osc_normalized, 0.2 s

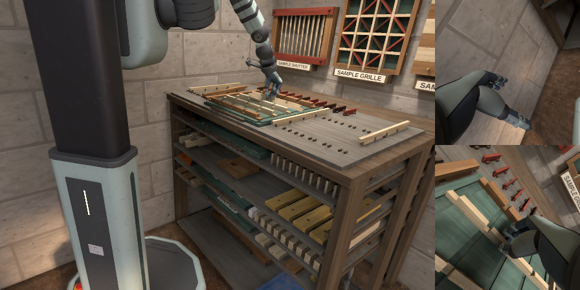R 539 -395 876, -15 12 -98, 74 -65 -19, 5, tips 12 31 104, 19 48 105, 5 49 105, -8 36 47. L 155 257 490, 7 3 -100, -90 -42 -7, 81, tips 13 10 103, 18 -89 104, 3 -89 105, -11 -90 102. Base. Camera -649 -465 1150, 89 22 -40, 25 -97 3

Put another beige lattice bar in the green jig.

[0.006, -0.002, -0.006, -0.061, -0.070, 0.000, 1.00, 0.000, 0.000, 0.000, 0.000, 0.000, 0.000, 0.000, 0.000, 0.000, 0.000, 0.000, 0.000, 0.000, 0.000, 0.000, 0.000, 0.000, 0.000, -1.00, 0.000, 0.000, 0.000, 0.000, 0.000, 0.000, 0.000, 0.000, 0.000, 0.000, 0.000, 0.000, 0.000, 0.000, 0.000]
